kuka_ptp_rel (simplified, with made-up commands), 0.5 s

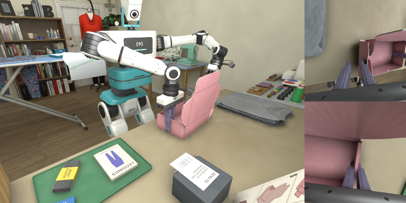R joints 99 23 -115 82 -78 70 -130, 518 -122 806, 0 1 -100, 8 -100 -1, 9. L joints 103 55 -113 96 -62 61 -134, 491 199 872, 4 -44 -90, 25 -87 44, 29. Torso joints 302. Base. Camera 944 -595 1213, -69 60 -40, 66 76 0

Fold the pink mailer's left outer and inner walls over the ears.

R: PTP_REL {A1 0.55, A2 -1.30, A3 -0.51, A4 0.01, A5 -0.73, A6 0.86, A7 1.58}
R: GRIP(0.0)
L: PTP_REL {A1 -1.34, A2 -7.09, A3 1.42, A4 -0.88, A5 0.49, A6 -4.07, A7 -3.42}
L: GRIP(67.7)
SET_torso({t1 -1.3})
